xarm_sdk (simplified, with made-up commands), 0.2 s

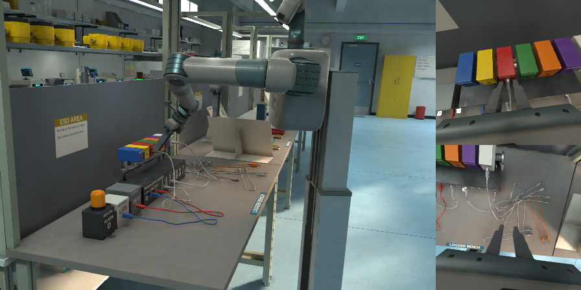R 338 -504 1140, 2 0 -100, -33 -94 0, 27. L 607 -223 1013, 55 -16 -82, -29 -96 0, 27. Base. Camera 392 1532 1405, -3 -98 -21, -100 3 4
right.set_servo_cartesian([337.9, -503.7, 1139.7, -179.8, -0.9, -19.1])
right.set_gripper_position(178)
left.set_servo_cartesian([607.3, -223.0, 1012.8, -179.8, -35.1, -16.9])
left.set_gripper_position(177)
base.move(0.0, 0.0, 0.0)

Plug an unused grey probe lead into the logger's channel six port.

right.set_servo_cartesian([354.0, -535.2, 1108.4, -180.1, -5.9, -27.6])
left.set_servo_cartesian([576.1, -213.5, 1035.7, -179.7, -35.1, -16.8])
base.move(0.2, 0.0, 0.0)
